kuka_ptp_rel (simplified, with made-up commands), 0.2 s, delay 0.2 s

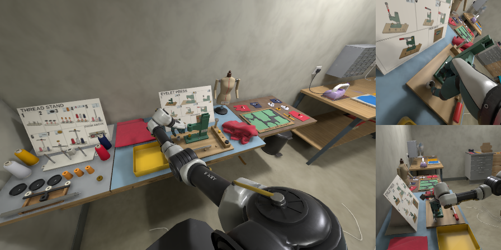R joints 52 2 40 -36 -90 90, 607 -356 79, 0 0 -100, -2 -100 0, 19, tips 15 23 124, 15 71 126, 7 44 74, -10 40 66, -21 39 59. Torso joints 365. Base. Head -35 39. Camera 76 -52 676, 62 -44 -65, -57 -82 1

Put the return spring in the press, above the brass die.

PTP_REL {A1 0.27, A2 0.02, A3 -3.44, A4 -0.11, A5 2.57, A6 1.86}
GRIP(17.4)
SET_thumb({thumb_x 0.1, thumb_y -2.0, thumb_z 1.0})
SET_index({index_x 0.0, index_y 2.7, index_z 1.0})
